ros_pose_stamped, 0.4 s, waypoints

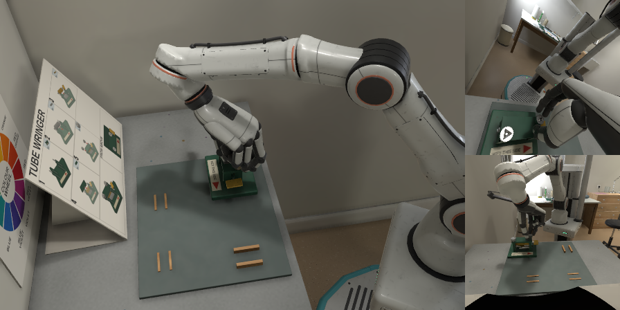R 578 25 115, 1 2 -100, -100 -8 -1, 30, tips 21 41 176, 34 92 178, 9 92 178, -14 57 94, -30 55 85. Base. Camera 251 732 934, 30 -63 -72, -91 -41 -2
pose: {position: {x: 0.5776, y: 0.0249, z: 0.1151}, orientation: {x: -0.736, y: 0.677, z: 0.003, w: 0.008}}
gripper: {position: 0.0297}
thumb: {thumb_x: 0.0209, thumb_y: 0.0410, thumb_z: 0.1761}
index: {index_x: 0.0336, index_y: 0.0921, index_z: 0.1778}
middle: {middle_x: 0.0093, middle_y: 0.0918, middle_z: 0.1781}
ring: {ring_x: -0.0140, ring_y: 0.0574, ring_z: 0.0938}
little: {little_x: -0.0300, little_y: 0.0552, little_z: 0.0848}
base: {forward: 0.0000, left: 0.0000, turn_left: 0.000}

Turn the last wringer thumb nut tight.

pose: {position: {x: 0.5765, y: 0.0277, z: 0.1142}, orientation: {x: -0.930, y: 0.368, z: 0.002, w: 0.001}}
gripper: {position: 0.0309}
thumb: {thumb_x: 0.0210, thumb_y: 0.0409, thumb_z: 0.1761}
index: {index_x: 0.0335, index_y: 0.0925, index_z: 0.1779}
ring: {ring_x: -0.0141, ring_y: 0.0573, ring_z: 0.0939}
little: {little_x: -0.0303, little_y: 0.0555, little_z: 0.0841}
base: {forward: -0.0003, left: 0.0000, turn_left: 0.000}
